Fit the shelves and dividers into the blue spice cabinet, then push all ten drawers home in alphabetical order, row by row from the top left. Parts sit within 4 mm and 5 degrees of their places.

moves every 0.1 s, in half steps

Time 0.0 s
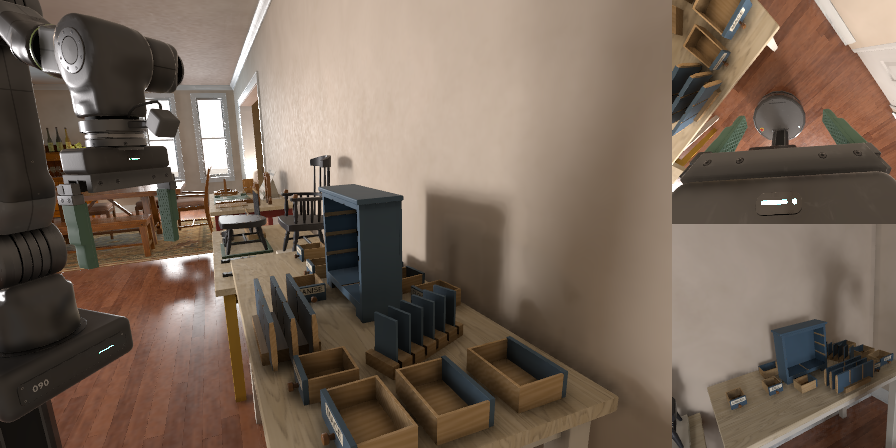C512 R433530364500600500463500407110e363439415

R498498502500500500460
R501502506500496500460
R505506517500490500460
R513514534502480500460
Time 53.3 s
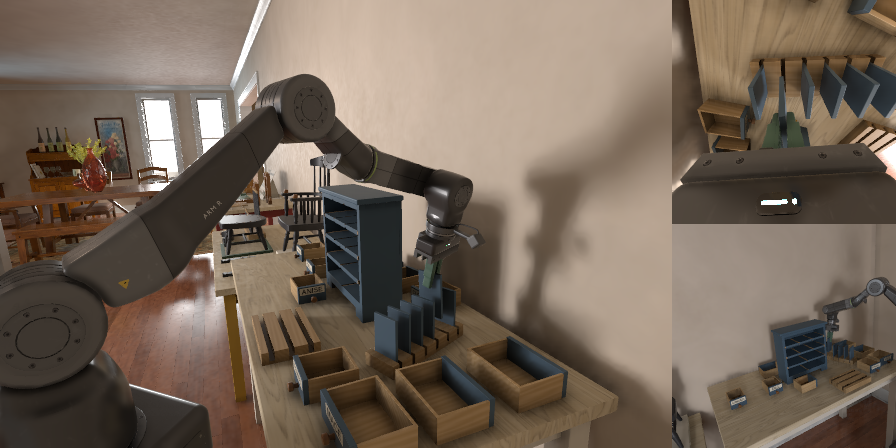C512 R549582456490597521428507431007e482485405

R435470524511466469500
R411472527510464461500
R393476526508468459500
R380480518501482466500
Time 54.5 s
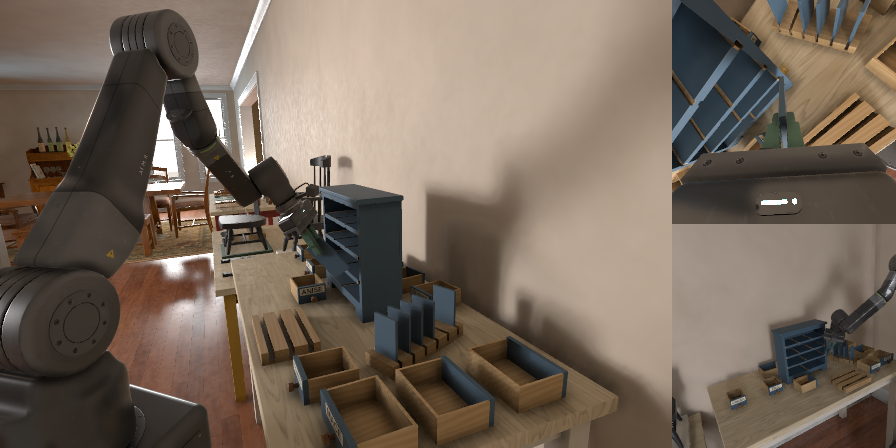C512 R484566482553585508471527408007e428457411

R442456588484464447500
R450454589482458445500
R454454588482458445500
R459456581482462449500
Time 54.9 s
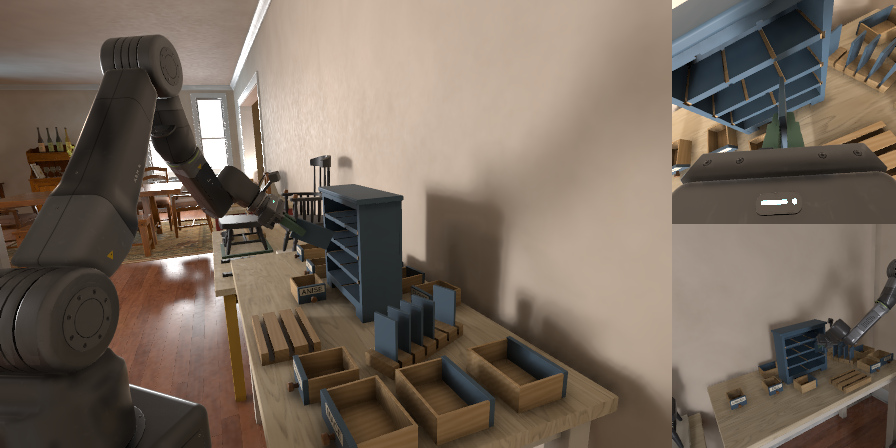C512 R473556501579559518508518402007e417463420

R464456575483466451500
R474462565486470457500
R484468552487476464500
R502476537492484474500
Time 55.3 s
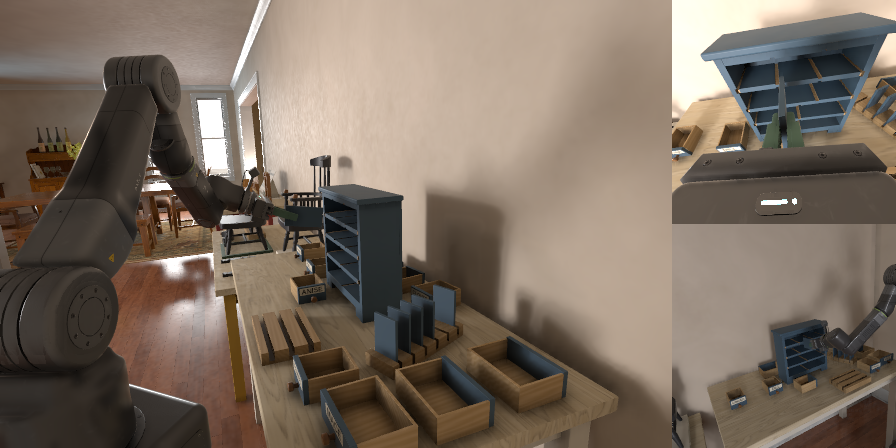C512 R468549514588537529531502405007e413469427

R516482527496492485500
R524488514
R521494505
R512496498
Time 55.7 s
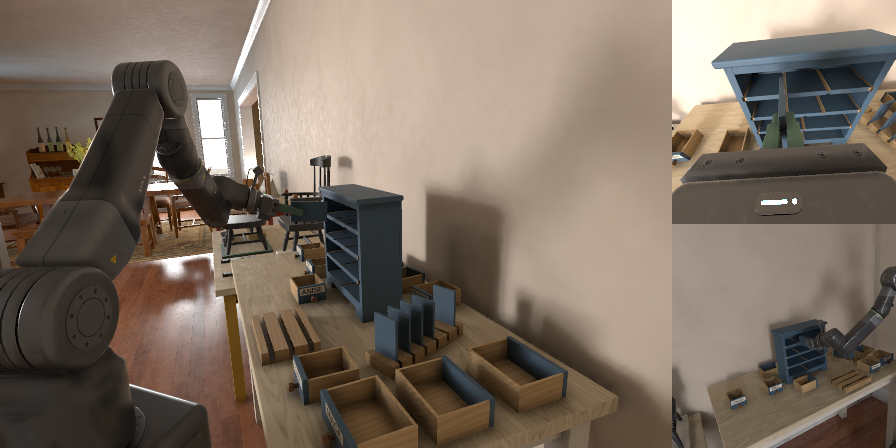C512 R472547518589533531533500406007e415471429

hold
hold
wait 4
R505498497
hold
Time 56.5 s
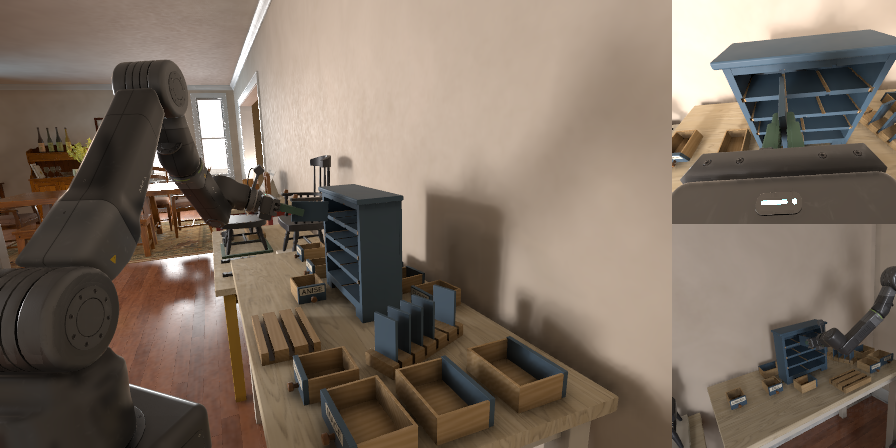C512 R472547517589534531533500406007e416471429

hold
R501500496
hold
R503498496
R506498499
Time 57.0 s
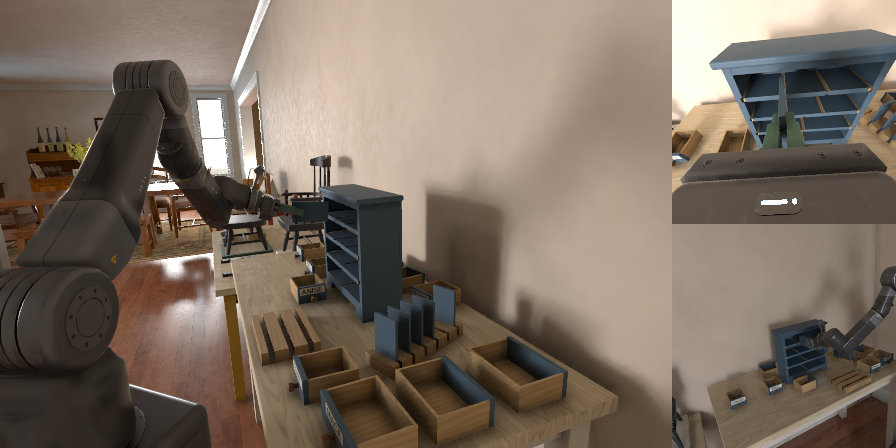C512 R472547517589534531533500406007e416471429

R508498499
R508498499
R510498500
R510498500
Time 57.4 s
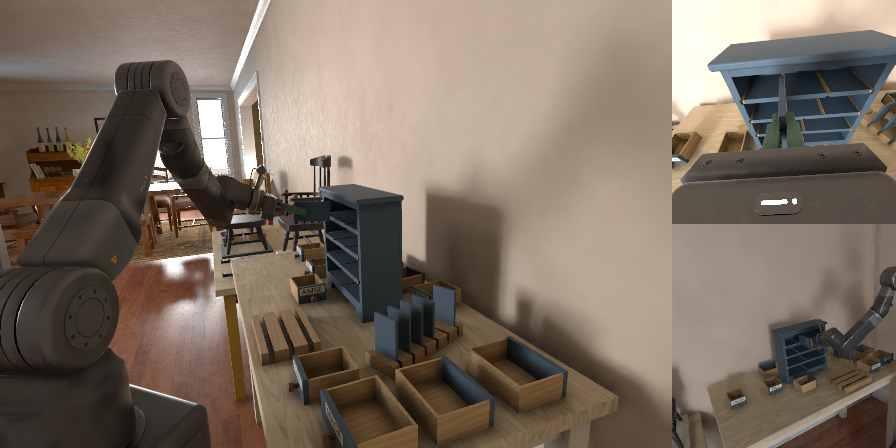C512 R474547518589534531533500405007e417471429

R510498500
R510496500
R510494500
R510492502
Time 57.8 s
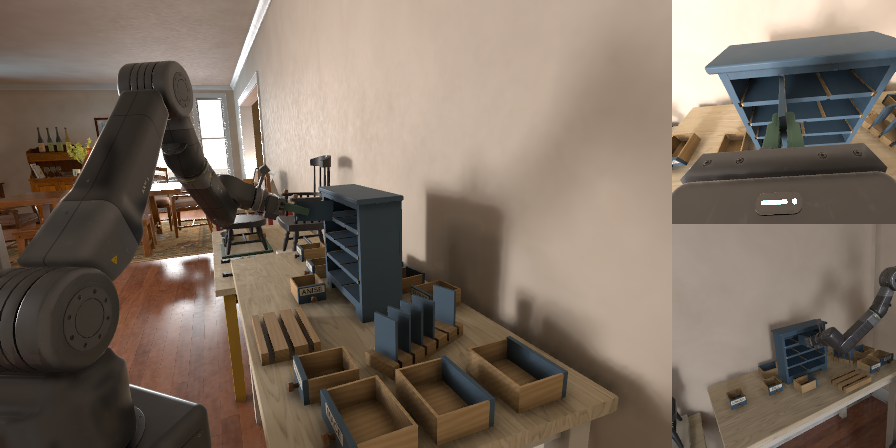C512 R476547518589534531533500406007e418471429

R512492502
R512496500
R512500500
R508500499
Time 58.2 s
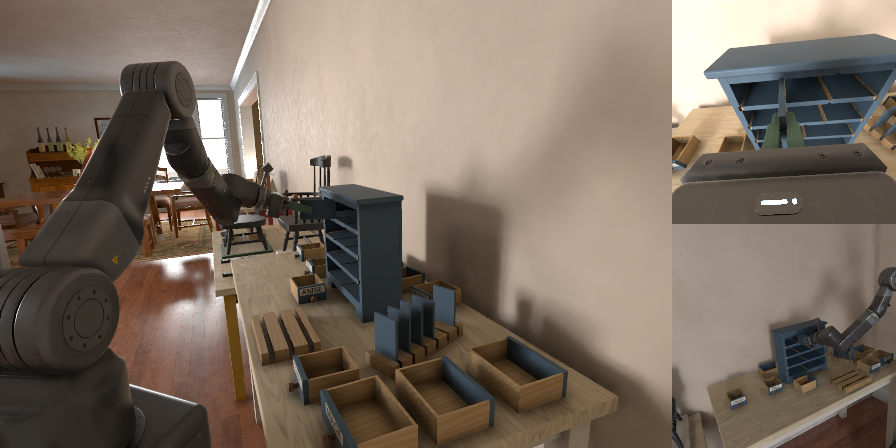C512 R478546519589533531533500406007e419471429

hold
hold
R508502499503500496500
R516508502504500490500
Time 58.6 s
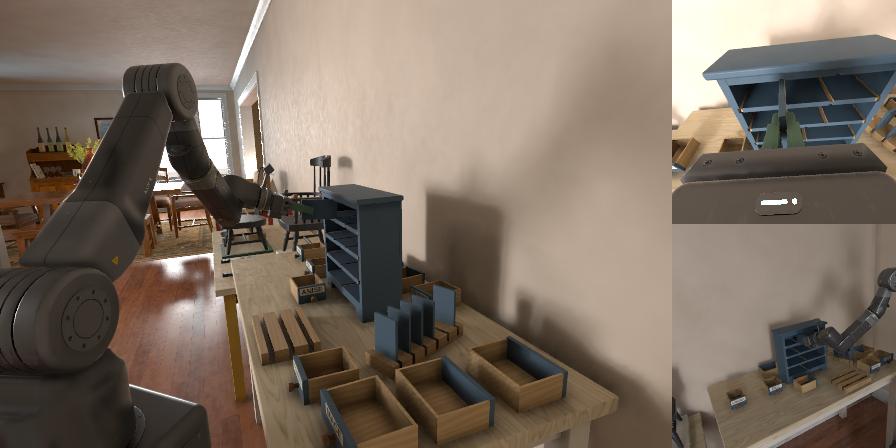C512 R479546519589532531533500406007e420472430

R523510506504500488500
R531508507504500490500
R545504511
R554500515
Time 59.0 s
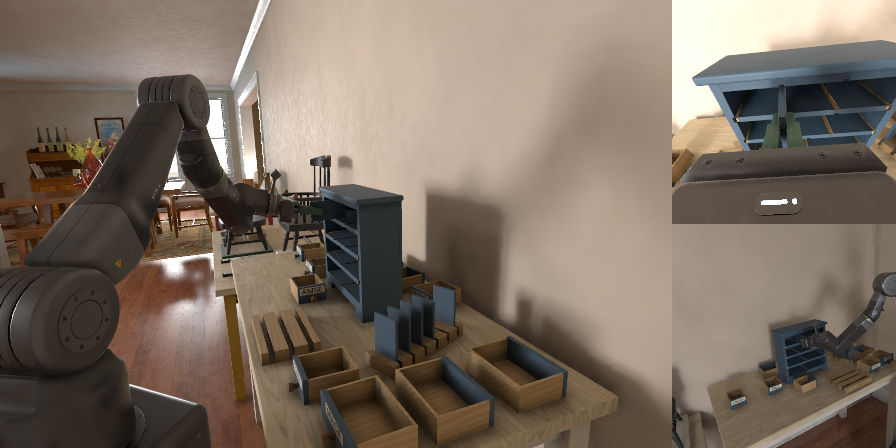C512 R487548522592525532533500405008e424476433

R558500517500500500500
R558500517
R556500515
R550500514
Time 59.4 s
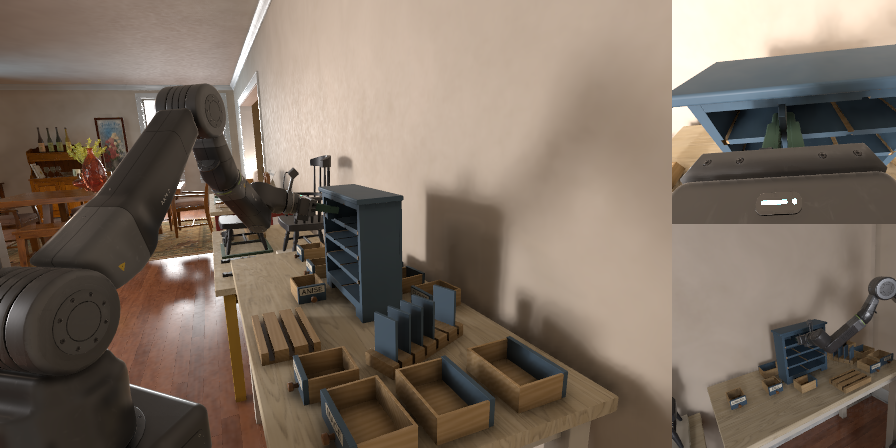C512 R499548526592524531533500405007e430480435

R537500510
R521500505
R510500500
hold
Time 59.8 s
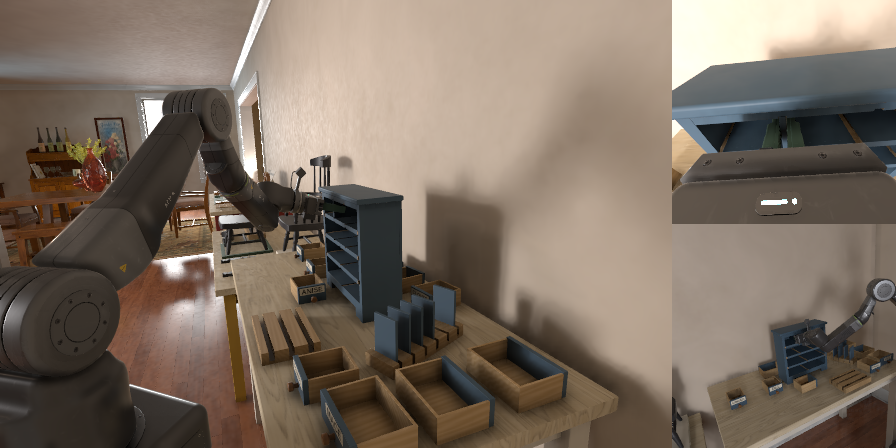C512 R503548528592525532533500405007e433482436

hold
R500498498
hold
hold
hold
R503498496500500500517
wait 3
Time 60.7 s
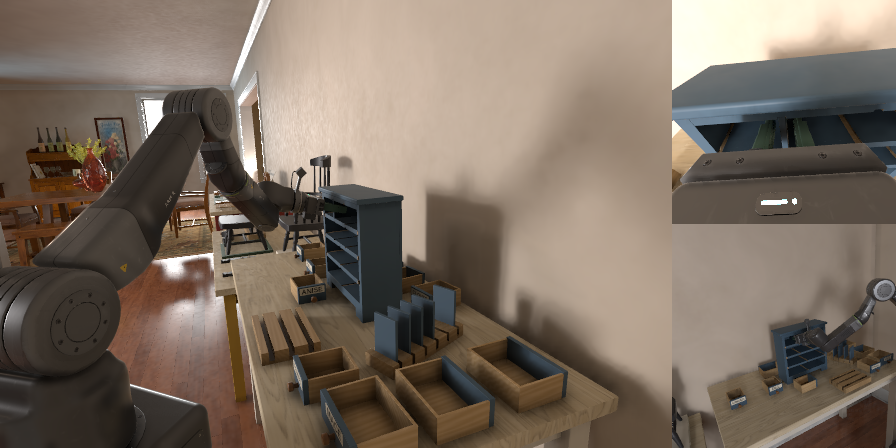C512 R503548528592525532533500405024e433482435

R496500497
R487500494
R472500487
R454498481
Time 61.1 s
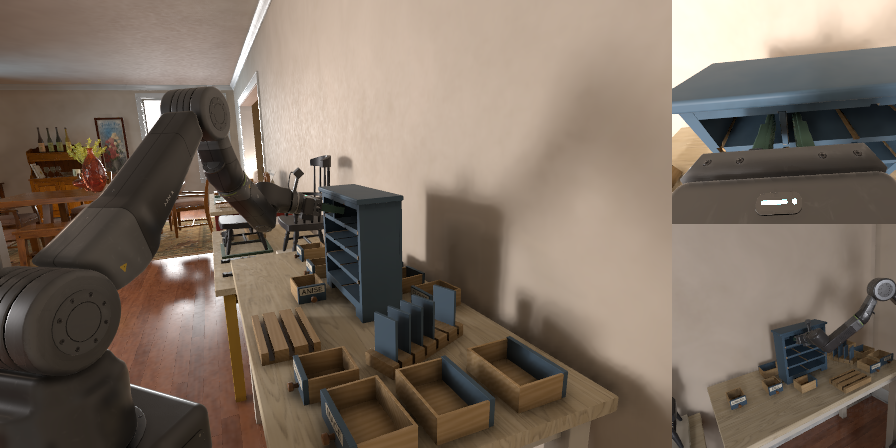C512 R500548527592525532533500405024e432481435

R445498477
R454502473503502505500
R472510461506508513500
R491520442510514528500
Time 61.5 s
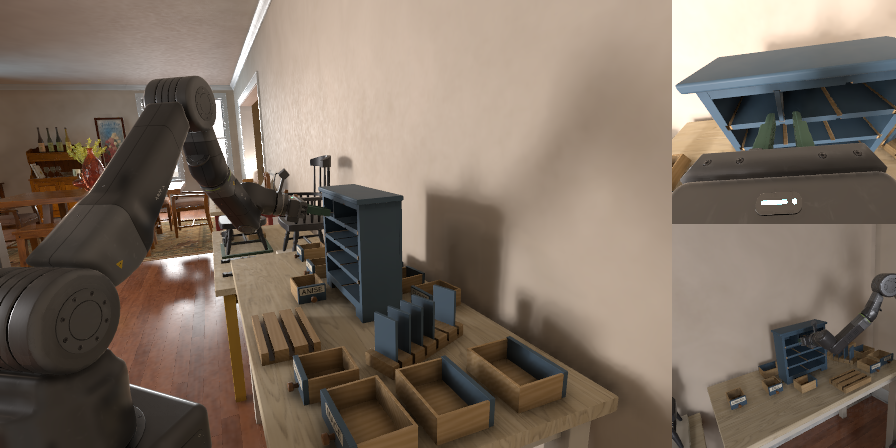C512 R490549521591528530530503405024e426476432

R506528424514522539500
R519536406519528547500
R526542397522534554500
R529544391522538556500
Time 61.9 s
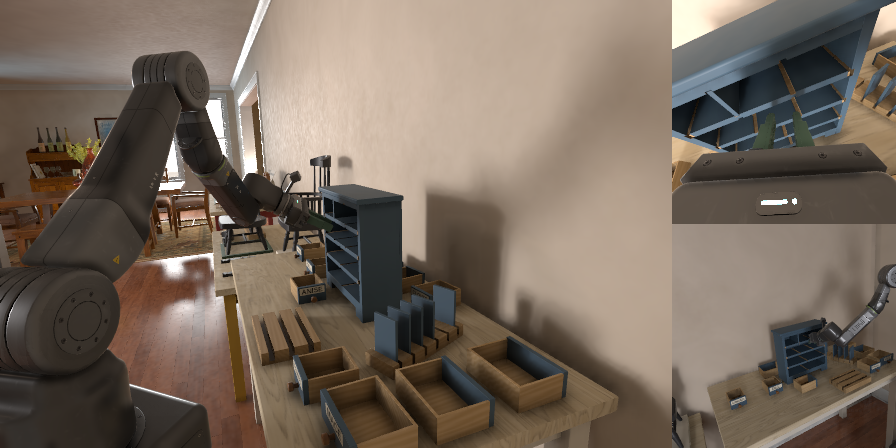C512 R494557502582554519507522403024e427467424

R527544391520538554500
R527544391520540554500
R531540390522542554500
R535540390520542554500
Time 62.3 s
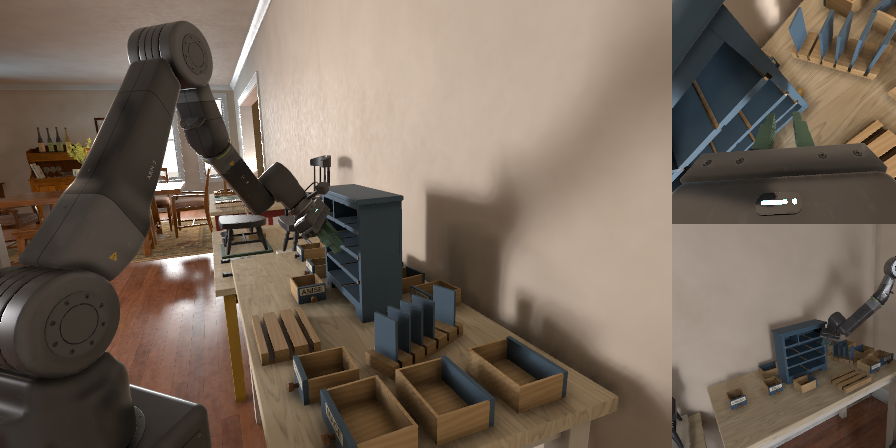C512 R500566479559580508468533411024e433460413

R545538394518540551500
R560532400517534549500
R578524413515526547500
R592516429513518545500
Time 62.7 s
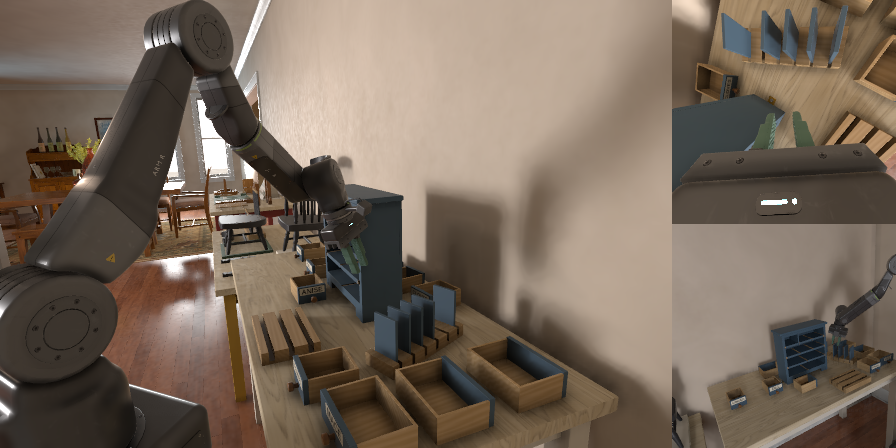C512 R513573459528596509437525427024e446458404

R602510445511510544500
R604506457509508544500
R598506469510508542500
R580508478509508534500
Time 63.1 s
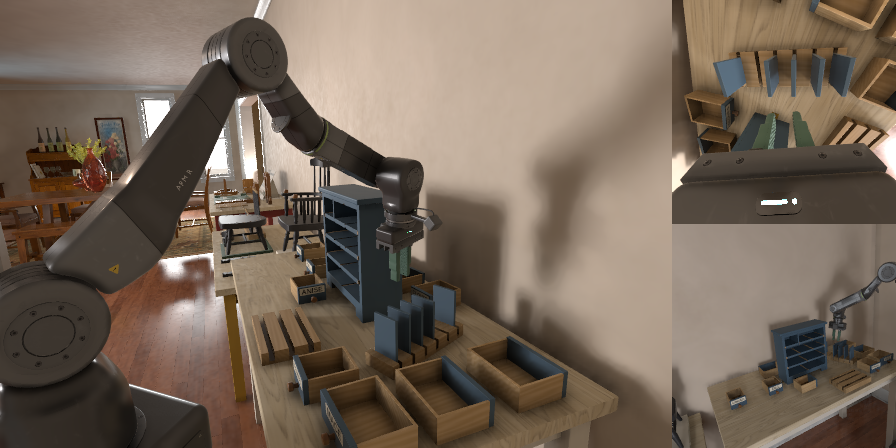C512 R535575449498599515426508433024e468468401

R561514483506506525500
R538524490503504517500
R519530495501502508500
R504526499
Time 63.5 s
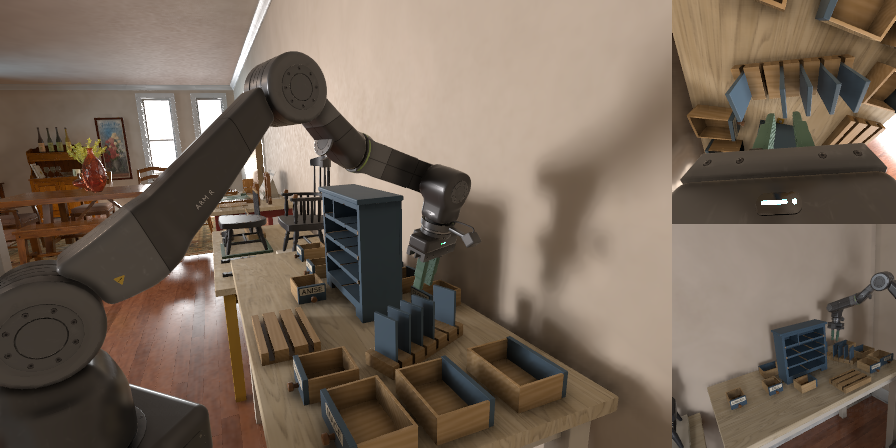C512 R545580447484597518424500436024e480478401

R498518500
hold
hold
hold
hold
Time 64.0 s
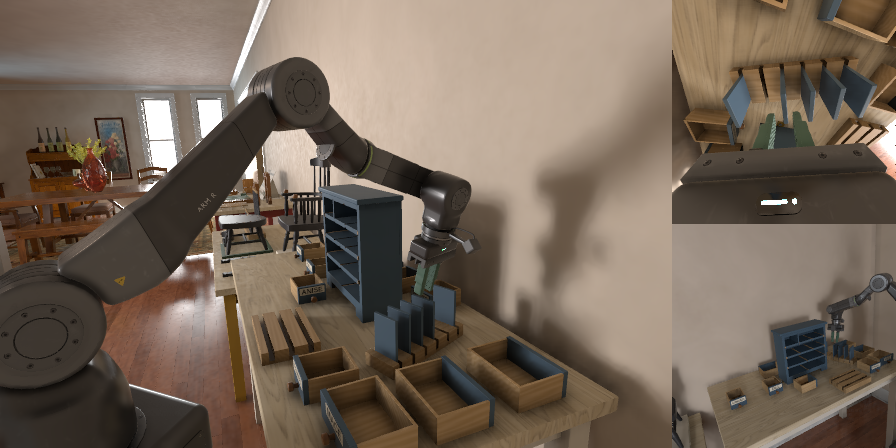C512 R545582447485597518423500436024e481480401

hold
hold
hold
R496498501
R494498501
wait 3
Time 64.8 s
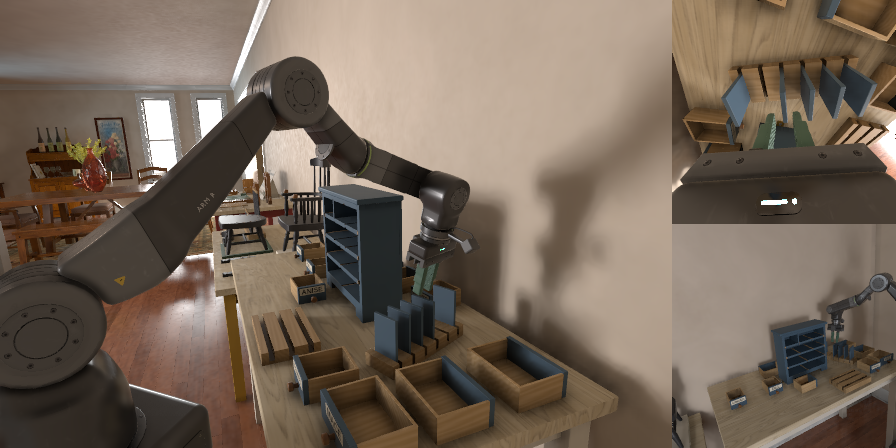C512 R545582447485597518423500436024e480479401

R498504498
R498512498
R496526497
R496538497502500500500
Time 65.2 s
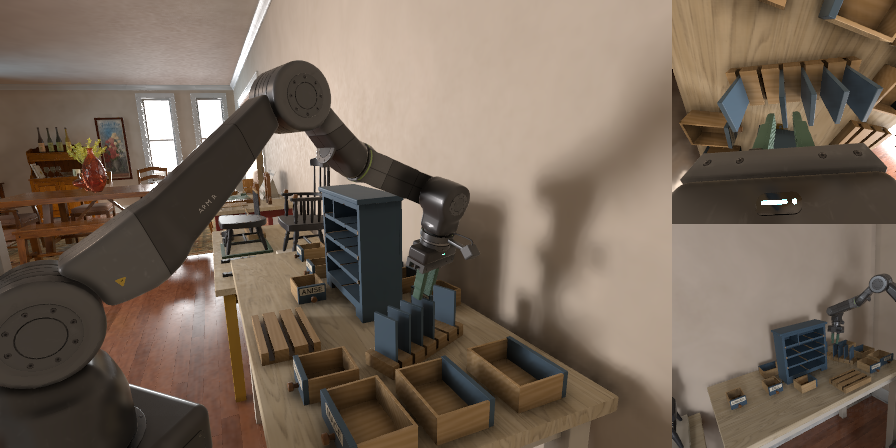C512 R544587447485597518423500436024e481481402

R496542497
R496540497
R498530498
R498518498
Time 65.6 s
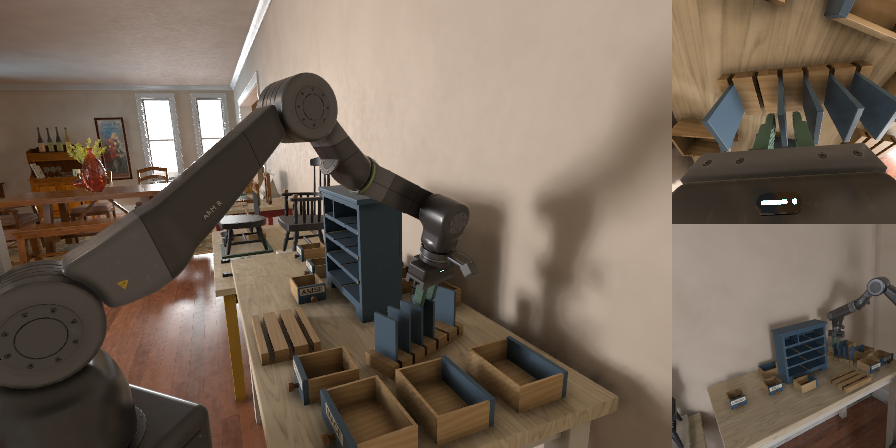C512 R544595447484597519423500436024e484484403

hold
hold
R498498500500500500476
hold
hold
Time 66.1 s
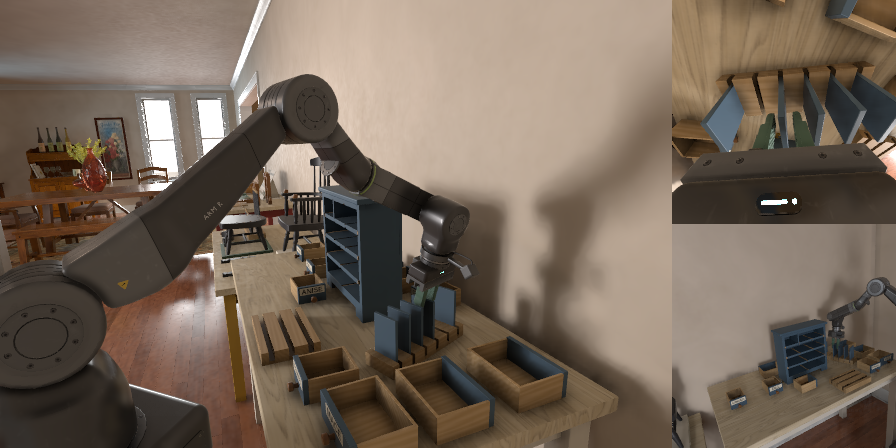C512 R544595447484597519423500436024e484485403

hold
hold
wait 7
R498486498
R498470498
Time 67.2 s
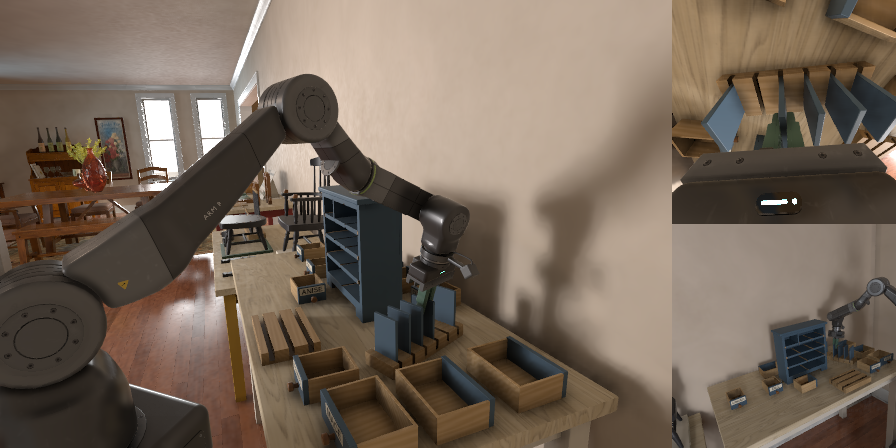C512 R544595447484597519424500436007e484485403

R498450498
R496440499500500498500
R487446504500496490500
R474458510497490481500
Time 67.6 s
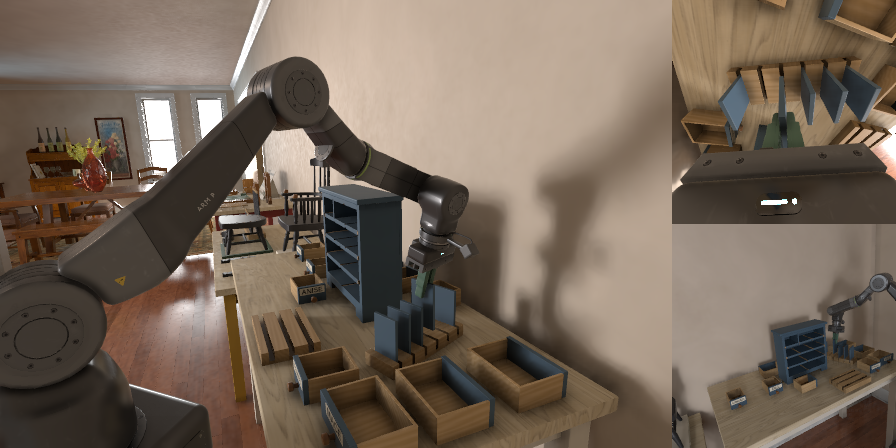C512 R544585447486597519424501436007e479478401

R454464521495482467500
R437464529491476454500
R414462533488472446500
R399462535486470445500
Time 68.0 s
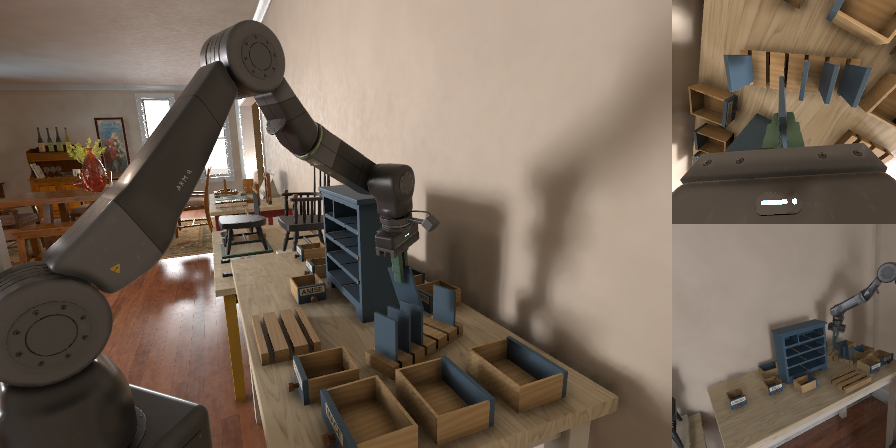C512 R531576453515598513439519423007e461464403

R389464537485476451500
R387464537482482457500
R388464541480484458500
R391460548480484456500
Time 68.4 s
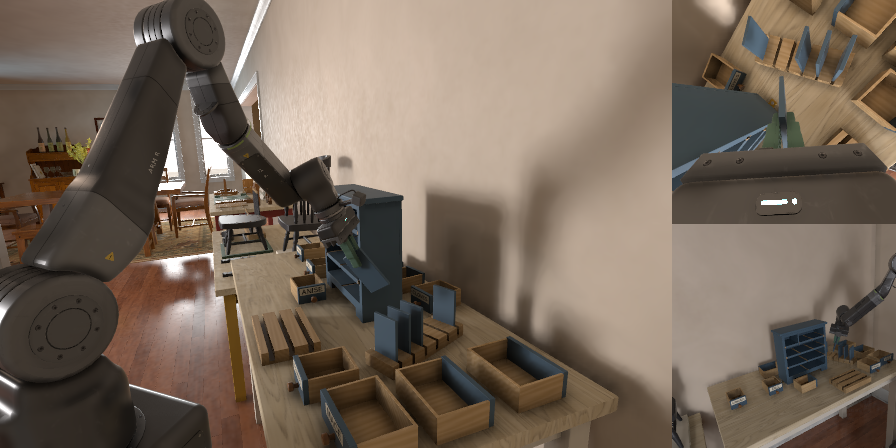C512 R507569461545589505460526412007e439455404

R398454555483480451500
R407450562484474447500
R420450569484464445500
R436452571482458447500
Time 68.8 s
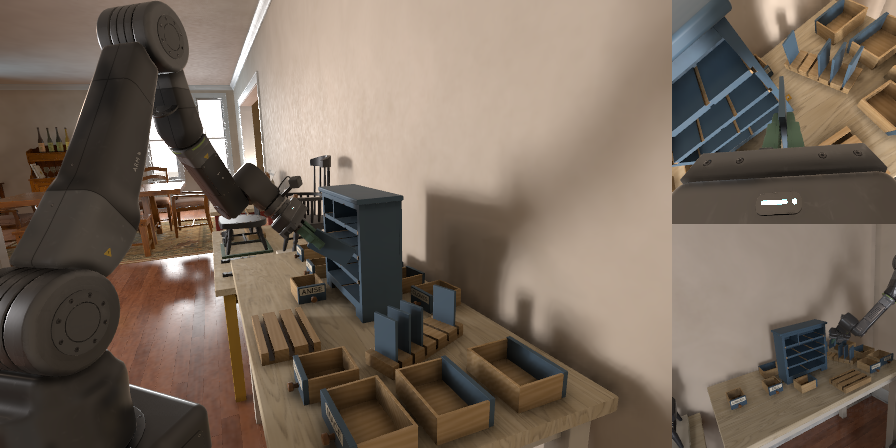C512 R486559475574566507488524404007e424455410

R451456565481456453500
R462460561480458456500
R474468553482464463500
R485474544485472469500
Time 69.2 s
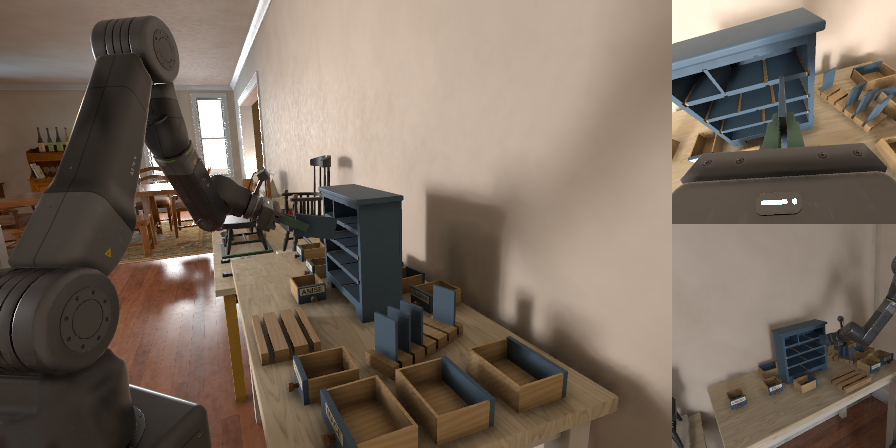C512 R477551488587542524523508403007e419458414

R501478531489480478500
R515484523492488487500
R522488512
R522494503500500500500
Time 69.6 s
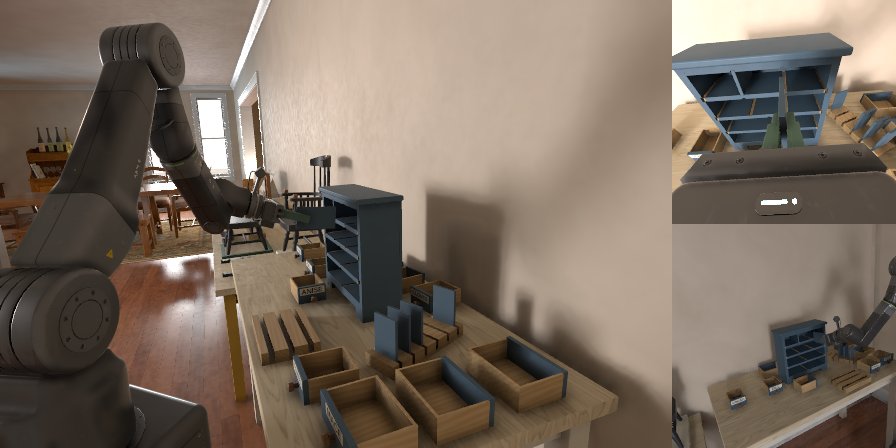C512 R478547494589534531533498406007e421460416

R514496498
hold
R503498496502500500500
hold
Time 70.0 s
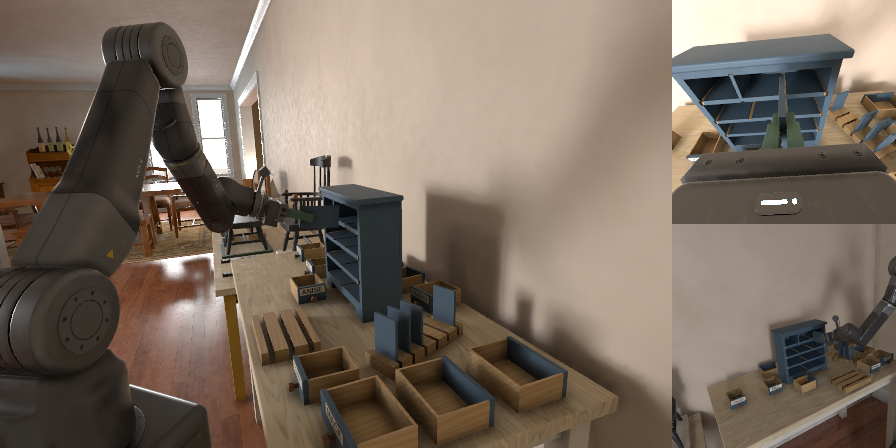C512 R480547494589534531533499406007e421460416

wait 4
R503500496
hold
hold
hold
R503498496
R506498499
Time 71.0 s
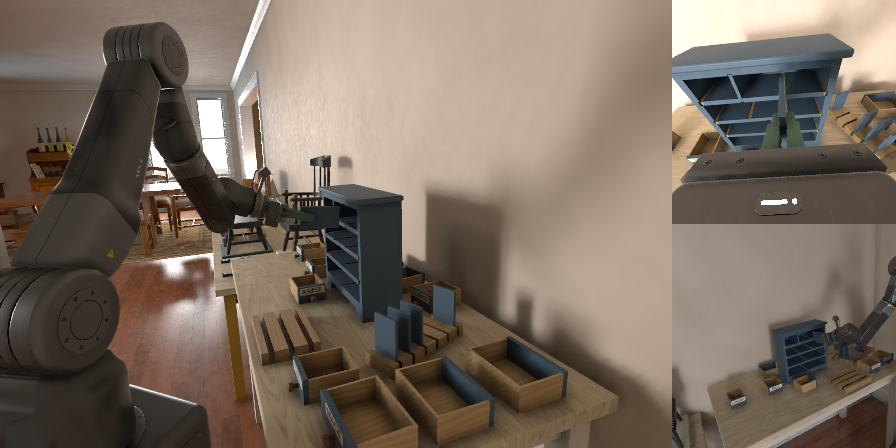C512 R481547494589534531533500406007e422460416

R508498499
R508498499
R508498499
R508498501
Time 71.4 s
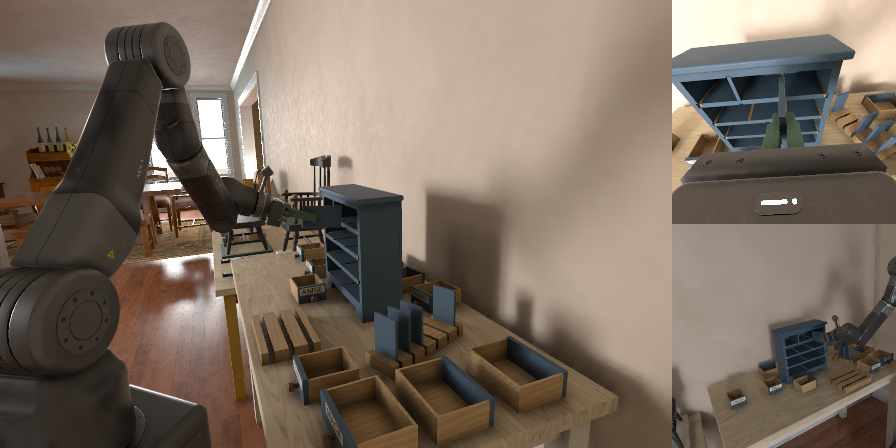C512 R482547494589534531533500406007e423460416

R508498501
R510496502
R512494500
R512494500
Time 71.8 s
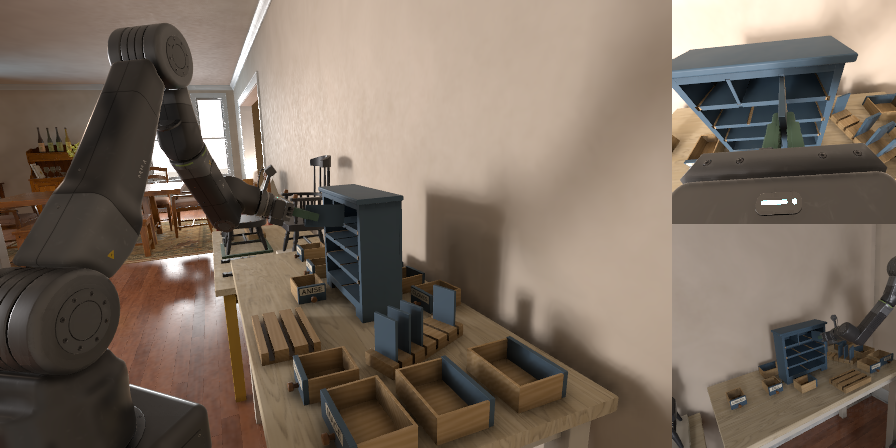C512 R484546495589534531533500406007e424460416

R512494500
R512496502
R510498500
hold
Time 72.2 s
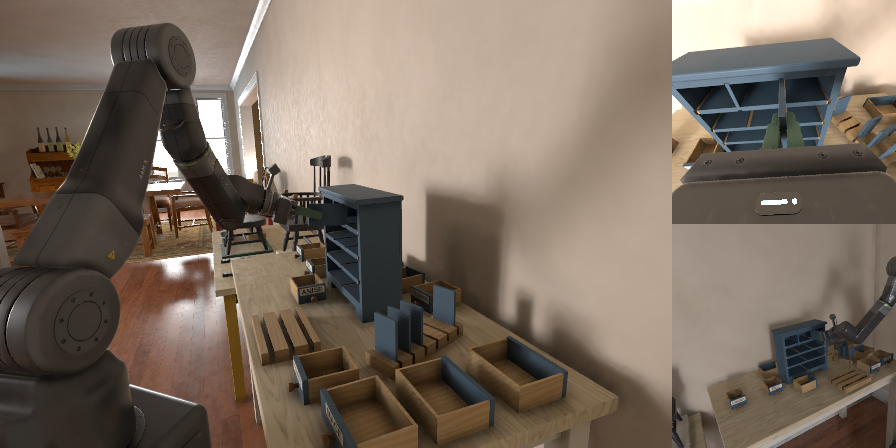C512 R487546496589534531533500406007e425460416

hold
R500500498500502500500
hold
hold
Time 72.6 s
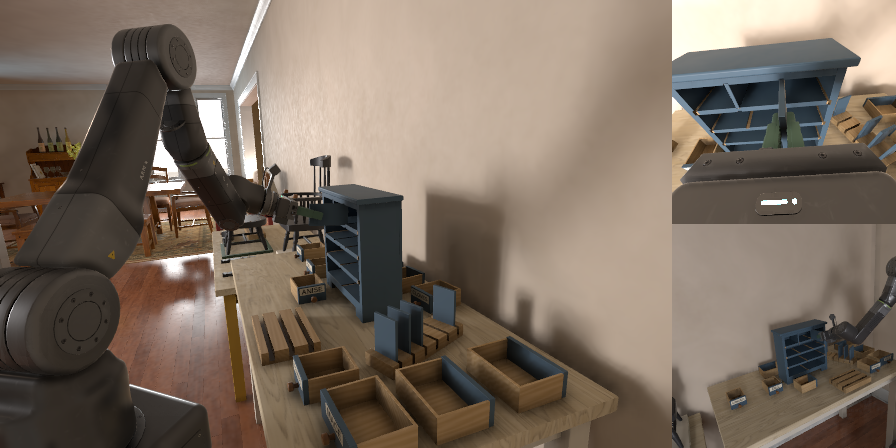C512 R487546496589534530532500405007e425460417

R506502499503500494500
R514508502504500490500
R523508506504500488500
R533508507504502490500
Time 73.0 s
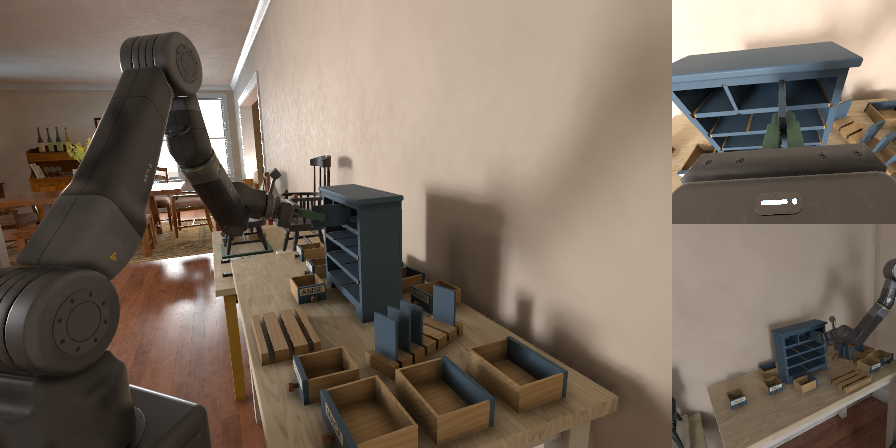C512 R489547497591527531532499405008e427463419

R545504511
R552500514
R558500515
R560500515
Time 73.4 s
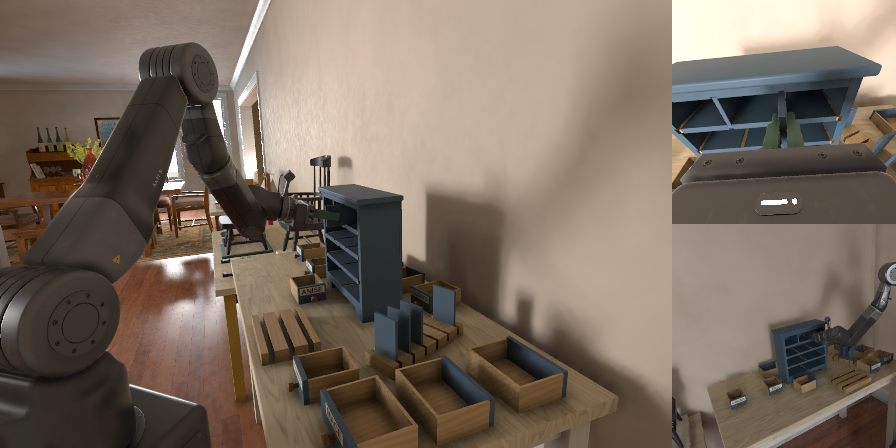C512 R500548501592525531532500405008e433467422

R556500515
R549500512500500500500
R535500508
R524500504
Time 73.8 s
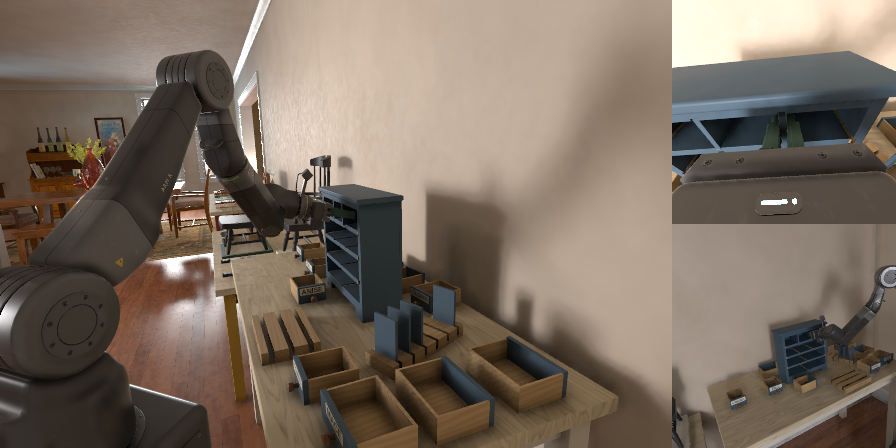C512 R510548504592525531533499405007e439470423

hold
R502500498
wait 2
R502500498500500500517
hold
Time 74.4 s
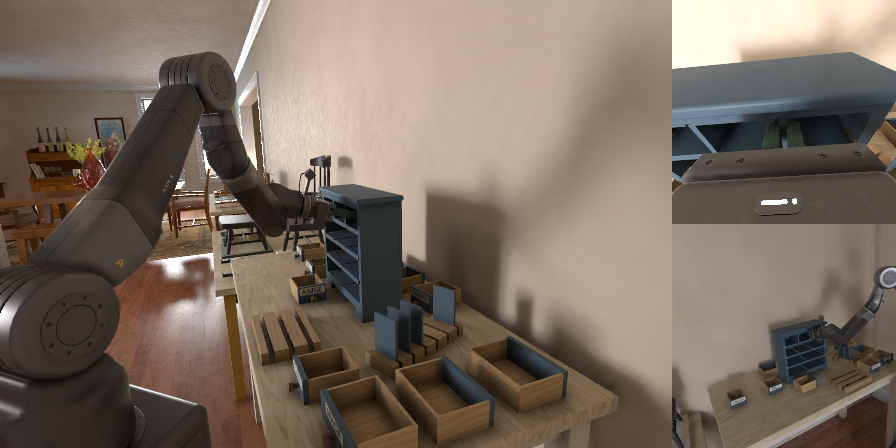C512 R511548504592525531532499405007e439470423

hold
hold
R501498496
hold
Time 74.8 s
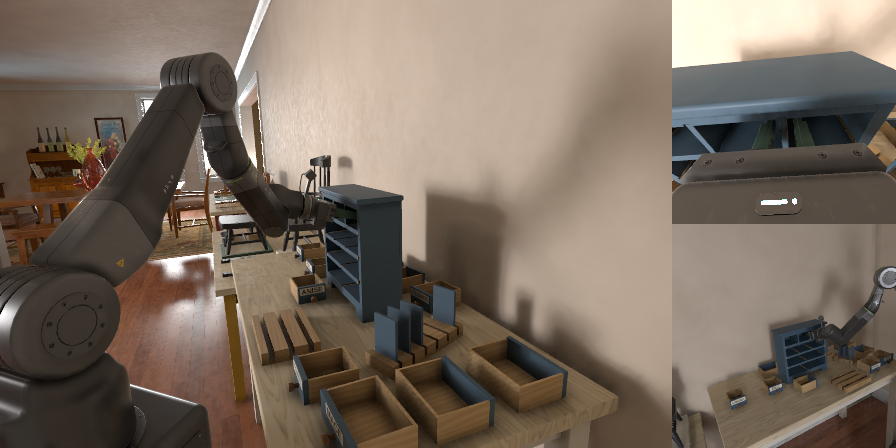C512 R511548505592525531532499405025e439470423

R493498495
R483498493
R465498489
R448498482
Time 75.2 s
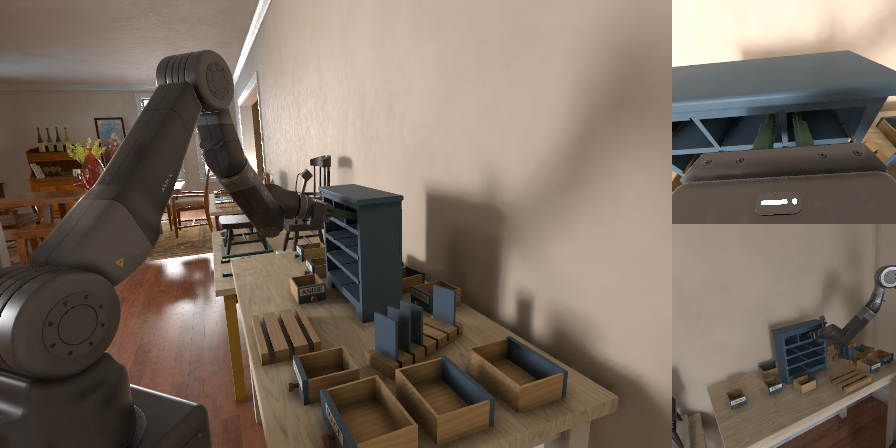C512 R507548503592525531532499405025e437469423

R445500475502502500500
R456502473503504505500
R476510462506510515500
R492520448512518528500
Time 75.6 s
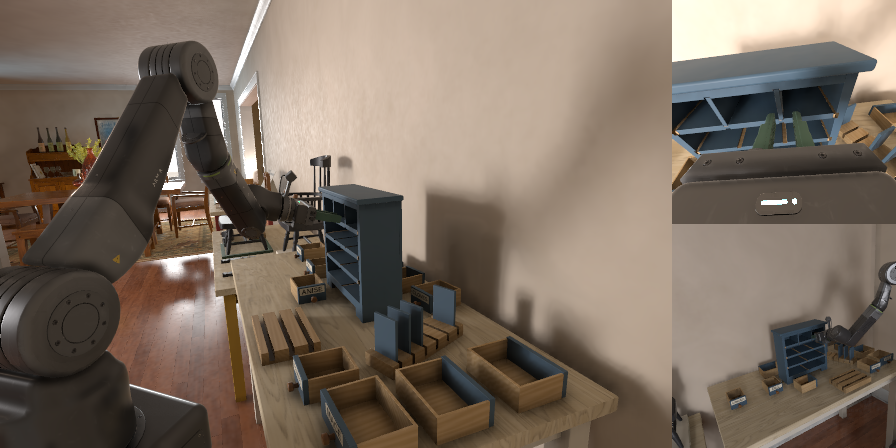C512 R498549499592527530530502405025e432465420

R506528434516526537500
R515538419519532546500
R522542412523538550500
R524542411522540552500
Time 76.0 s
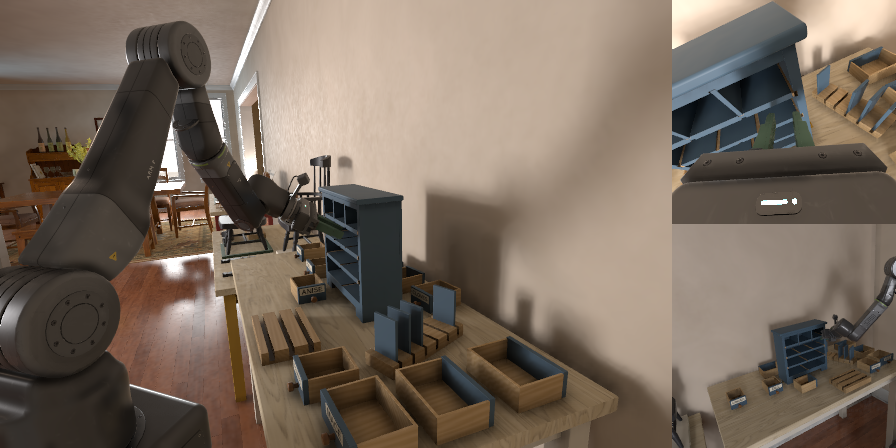C512 R501557482583554515503522403025e432460414

R532544412522542554500
R540544411520540554500
R553544419520536554500
R566542427520530552500
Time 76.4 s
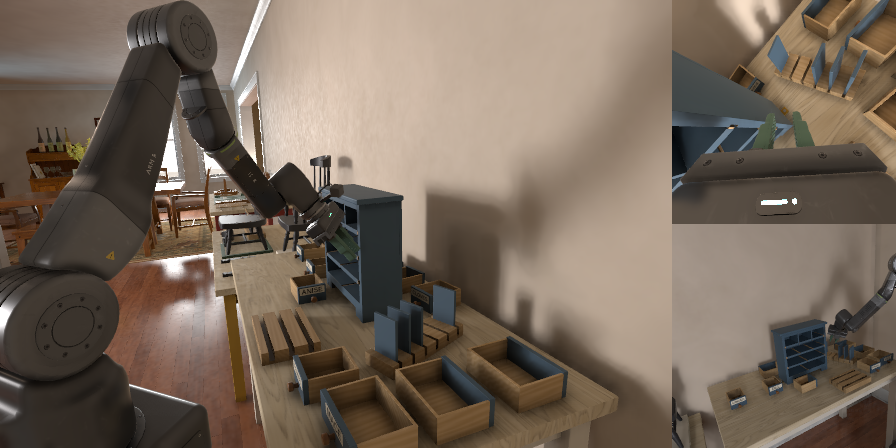C512 R510566464559581505465530411025e438456406

R582536442519520549500
R596528458515510547500
R603520478513506545500
R600516493513506545500
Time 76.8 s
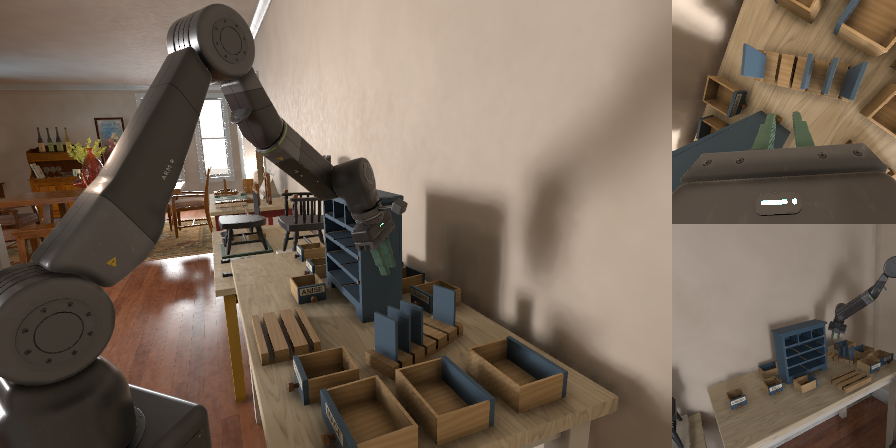C512 R530573455528595510446525419025e455461403

R592510504510508542500
R583506511508514540500
R574504516507518535500
R568502517503520531500
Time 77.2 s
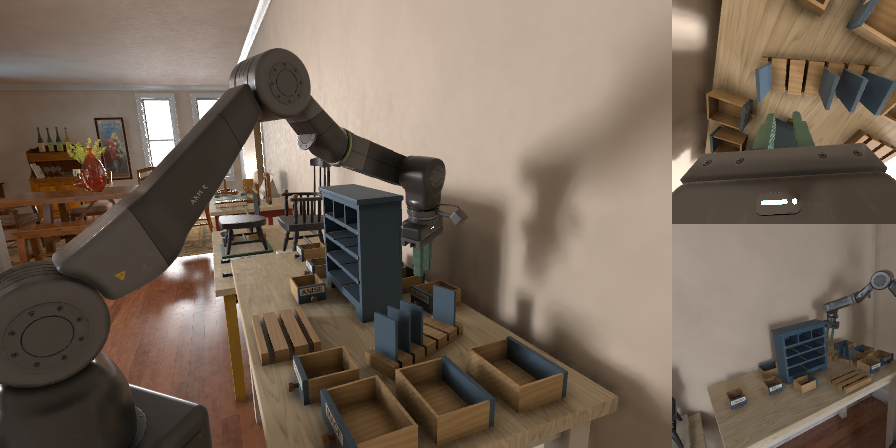C512 R549575457500599515433511426025e475478406

R558504515502518527500
R547508513503514521500
R533516509504510515500
R521524507503508509500
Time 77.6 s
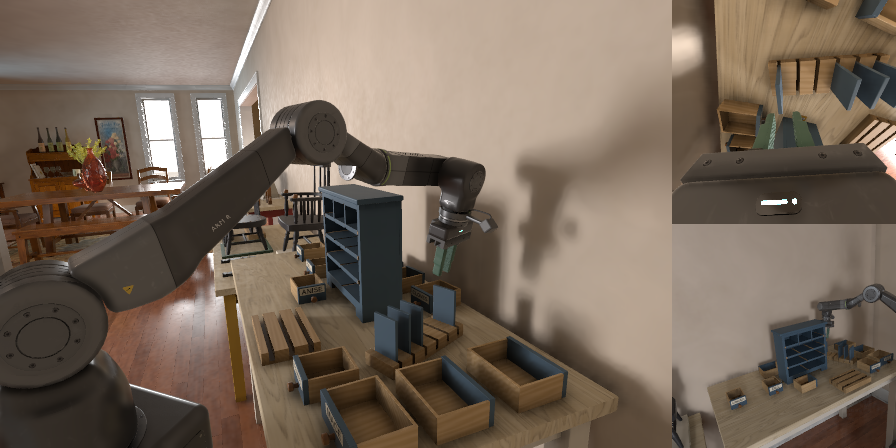C512 R559577460486597517425500434025e488495408

R510528504
R502524500502502500500
R498514500
hold
